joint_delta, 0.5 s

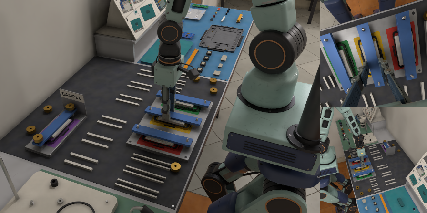R joints 14 20 14 146 -20 16 18, 306 -1 835, 0 -1 -100, -2 100 -1, 29. Torso joints 341. Base. Camera 22 748 1477, 30 -73 -62, -92 -38 0

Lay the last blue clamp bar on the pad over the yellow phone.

R499502498500499498501511 B500500500
